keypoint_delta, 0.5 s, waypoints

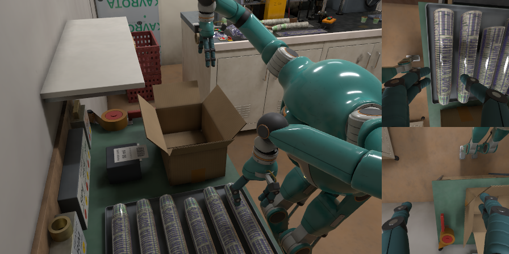R 57 444 1185, 0 100 2, 25 2 -97, 126, tips 0 -75 146, 12 74 147, -12 74 147. L 160 618 560, -11 99 -3, -97 -12 -20, 57, tips 0 38 146, 12 -36 147, -12 -36 147. Base. Camera 727, 0 56 83, 100 0 0

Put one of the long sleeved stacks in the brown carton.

R500500500t500500500i500500500m500500500 L494576501496499494503501505t500500500i500500500m500500500 B500500500
